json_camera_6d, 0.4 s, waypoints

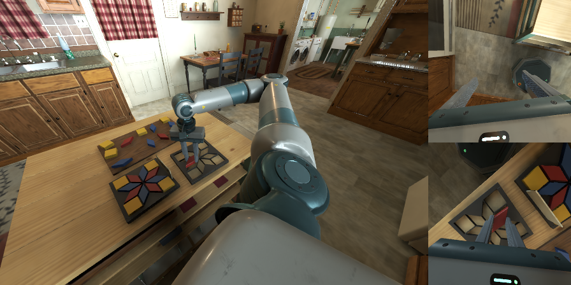R -102 72 651, 0 75 66, -99 -8 9, 34. L -506 400 -35, 0 76 66, 52 -56 64, 128. Base. Head -59 41. Camera 538, 0 -75 -66
{"right": {"position": [-0.102, 0.072, 0.651], "rotation": [-0.123, 0.652, -0.748, -0.992, -0.080, 0.093], "gripper": 0.034}, "left": {"position": [-0.506, 0.400, -0.035], "rotation": [-0.853, -0.341, 0.394, 0.521, -0.560, 0.644], "gripper": 0.128}, "base": [0.000, 0.000, 0.000], "head": [-1.021, 0.714]}

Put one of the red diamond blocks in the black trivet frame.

{"right": {"position": [-0.101, 0.087, 0.662], "rotation": [-0.123, 0.652, -0.748, -0.992, -0.080, 0.093], "gripper": 0.025}, "left": {"position": [-0.506, 0.400, -0.035], "rotation": [-0.853, -0.342, 0.393, 0.521, -0.560, 0.644], "gripper": 0.128}, "base": [0.000, 0.000, 0.001], "head": [-1.021, 0.714]}
